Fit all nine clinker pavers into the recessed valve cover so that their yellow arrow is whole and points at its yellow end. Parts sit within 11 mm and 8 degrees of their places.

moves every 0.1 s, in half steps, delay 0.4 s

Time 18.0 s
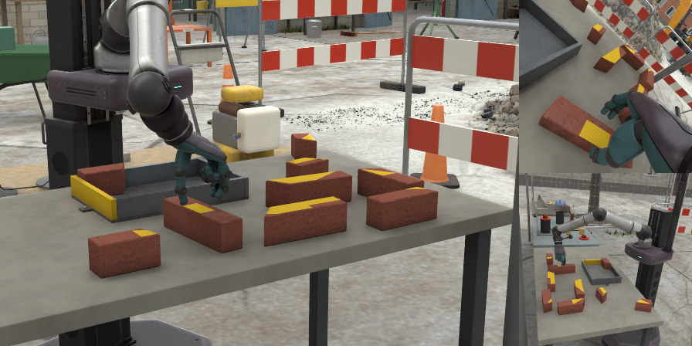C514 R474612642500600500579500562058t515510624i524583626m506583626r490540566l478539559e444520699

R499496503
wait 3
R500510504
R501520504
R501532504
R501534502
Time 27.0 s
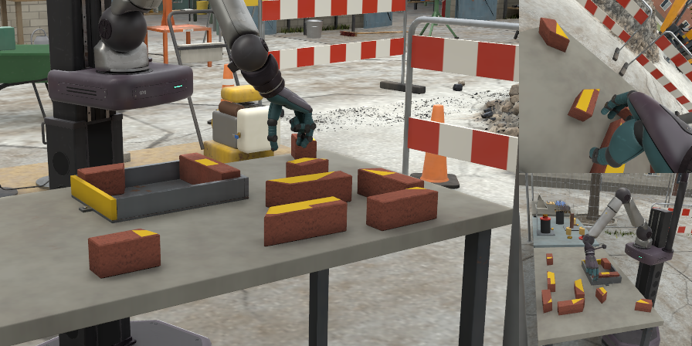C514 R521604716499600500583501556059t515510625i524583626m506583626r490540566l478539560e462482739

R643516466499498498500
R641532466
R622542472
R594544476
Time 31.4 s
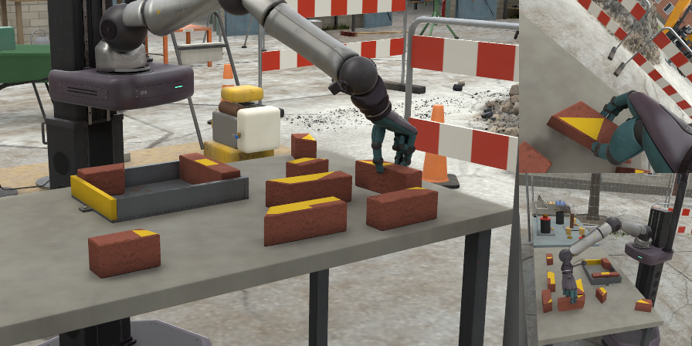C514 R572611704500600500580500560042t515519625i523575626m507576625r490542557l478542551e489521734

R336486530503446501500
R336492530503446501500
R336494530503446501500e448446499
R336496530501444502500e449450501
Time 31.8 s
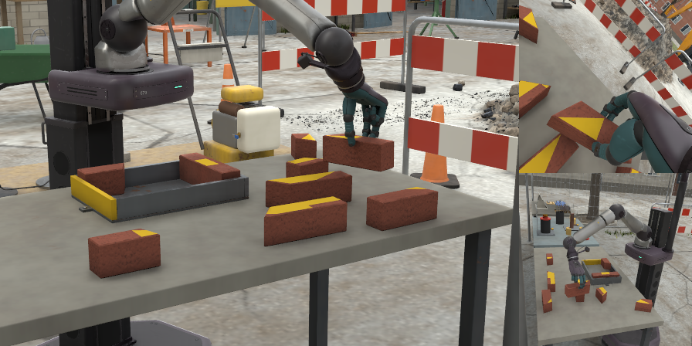C514 R553598707500600499566500576042t515519624i523575626m507576625r490542556l478542551e480502735

R336494530501444502500
R336494530501444502500
R334494530501446502500
R334496530501446502500
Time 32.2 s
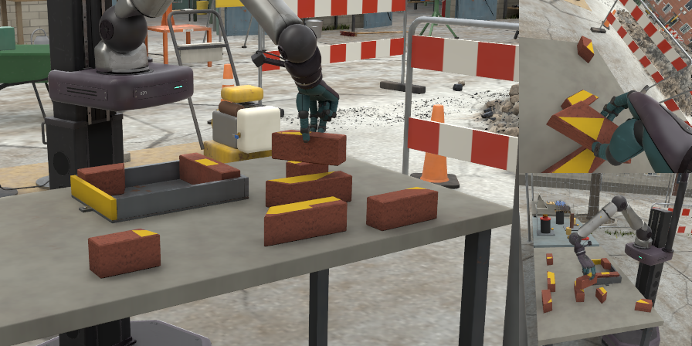C514 R527597712500600499540500592042t515519624i523575626m507575625r490542556l478542551e471491736

R334496530501446502500e474464534
R336496530501444502500e488468546
R336496530501444502500e505474558
R336496530501444502500e516480564
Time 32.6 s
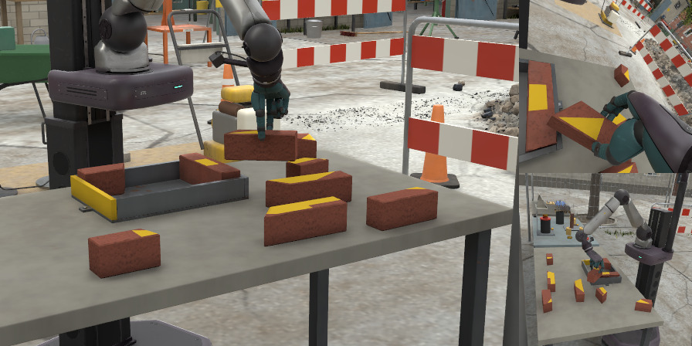C514 R500597717500600499510501599042t515519624i523575626m507575625r490542556l478542551e462483737

R339496528501446502500e524486568
R346496528501450502500e529494564
R368500525501458502500e529502553
R400506518501468502500e533512534
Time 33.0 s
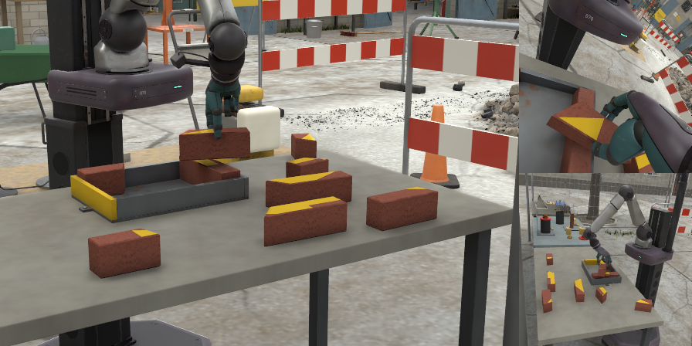C514 R474598722501600499480501598042t515519624i523575626m507575625r490542556l478542551e459477744

R435510510501478502500e531516518
R465506505e521512511
Re512508504
hold
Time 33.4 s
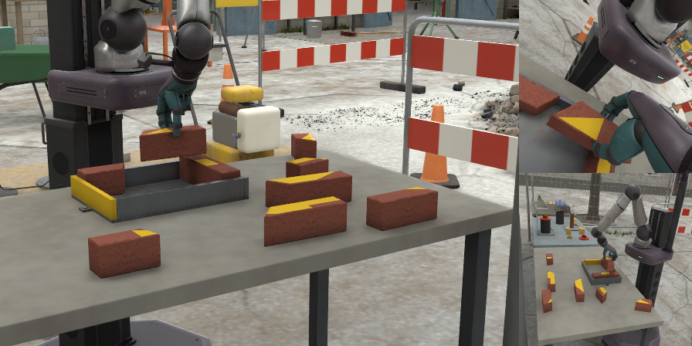C514 R450598726501600500453501588042t515519624i523575626m507575625r490542556l478542551e462475754

hold
hold
R496500501498500501500
R497506503e517512504
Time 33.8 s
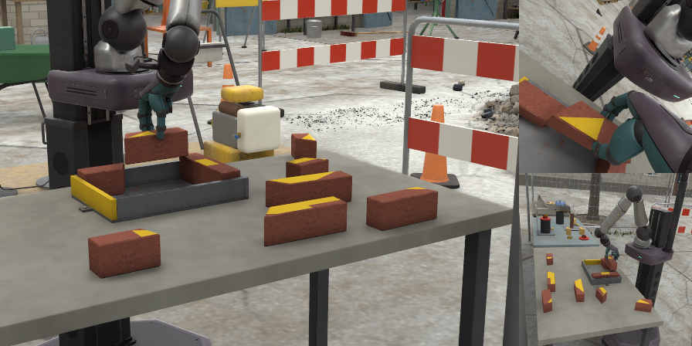C514 R442600728501600500445500584042t515519624i523575626m507575625r490542556l478542551e466477756

R497518503e533524502
R497528503e548540501
R498538501e554550496
R496544501e556556495
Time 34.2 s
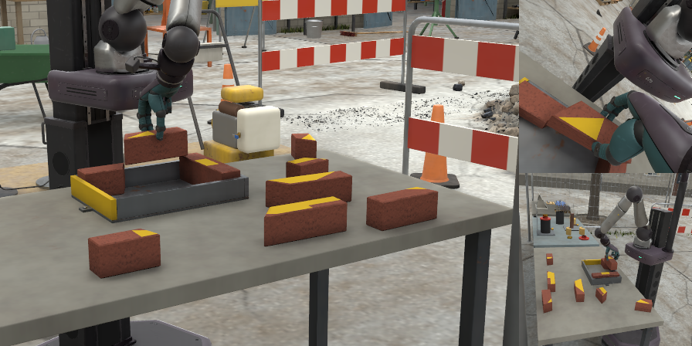C514 R442600728500600500445500584042t515519624i523575626m507575625r490542556l478542551e467477757

R497546503e554558494
R496544506498500501500
R494536507
R496528506
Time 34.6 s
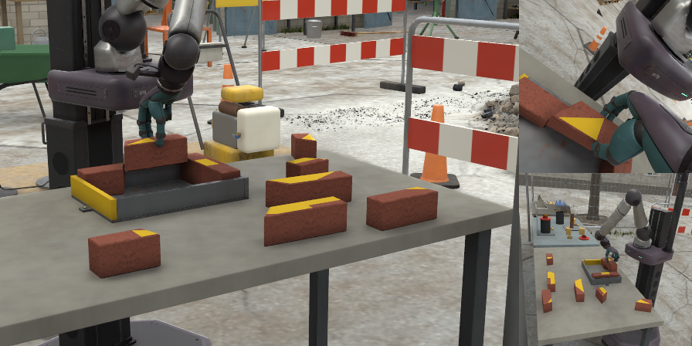C514 R441605728500600500445500584042t515519624i523575626m507575625r490542556l478542551e474482756

R495518504
R497516503t502526493i499486497m499487496
R496510501t500509498i500495499m500495499
R496506501t500499500i500501500m500501500
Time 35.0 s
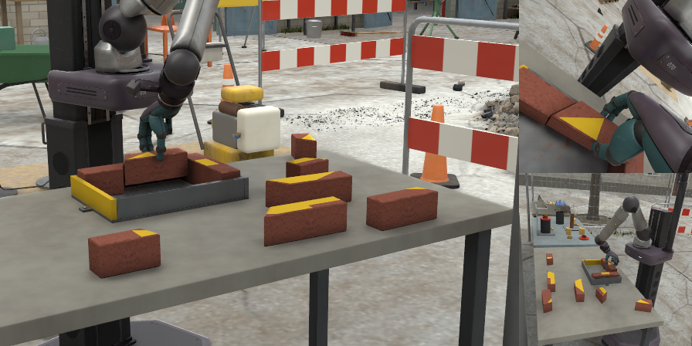C514 R441613729499600499445500584042t515519624i523575626m507575625r490542556l478542551e482491755

R498498501t500497500i500503500m500503500
Rt500496500i500505500m500505500
Rt500495500i500506500m500506500r500500503l500498504
R498498501t500497500i500502500m500502500r500499504l500499503
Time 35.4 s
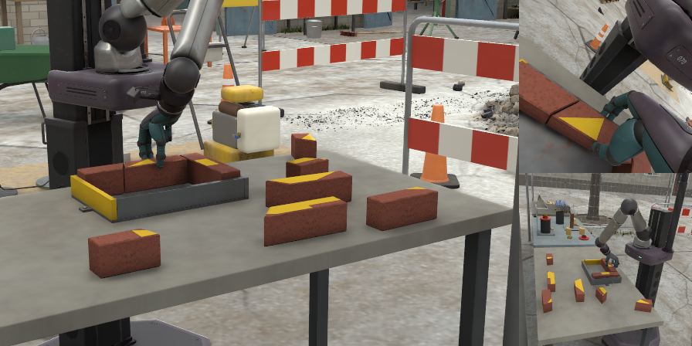C514 R441617729499600499445500584043t515518624i524576626m506576625r490542556l478542551e483494753

Rt500499500r500500505l501498506
Rt500501500r500500504
Rr500500503l500500503
Rt500501500l500500502
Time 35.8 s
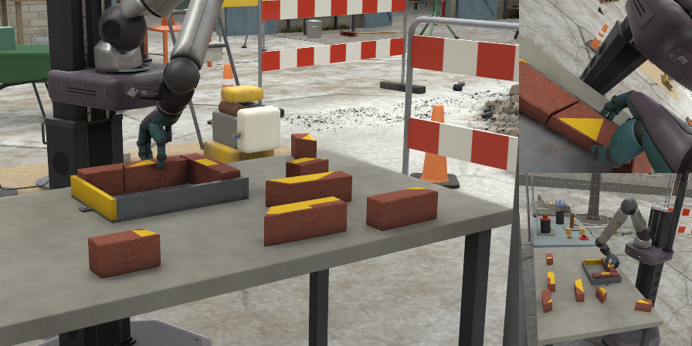C514 R441617729499600499445500584053t515513624i524581626m506581626r490542557l478541552e483494753

Rt500501500r499500502l500500502
hold
R498500501
Rr500499501
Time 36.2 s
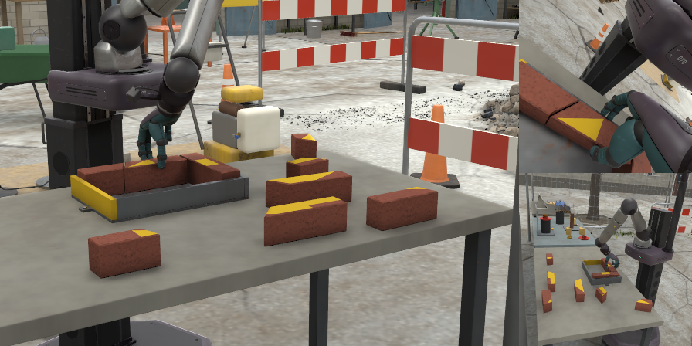C514 R441617729499600499445501584053t515512624i524581626m506581626r490542563l478540557e483494753

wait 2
R498484501r500499501
R503468501t500497500i500503500m500503500
R518450502
R540442504500498500500
R579442506502496499500
R612450508502494499500
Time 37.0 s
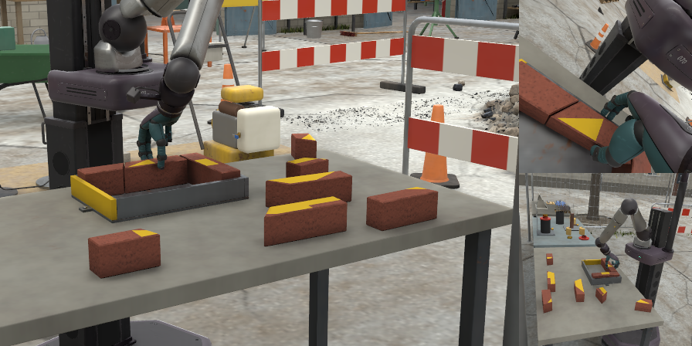C514 R441616729499600499445500584053t515513624i524581626m506581626r490541565l478539559e483493753

R641466510500492500500
R653482512500492500500
R658494514500492500500
R657498512500492500500
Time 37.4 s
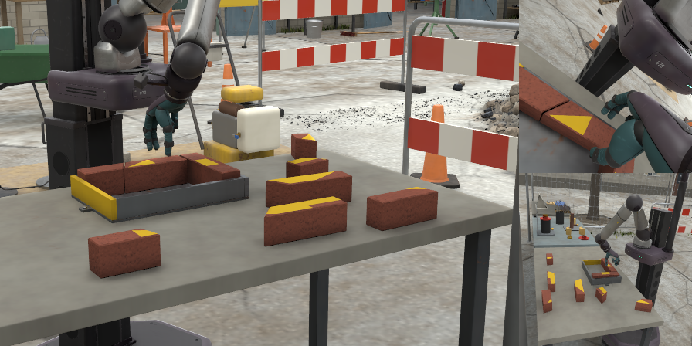C514 R447608730499600499445500583058t515510624i524583626m506583626r490540566l478539559e480487761

R657500512501492497500
R657500512501490497500
R657502512501490497500
R657506512
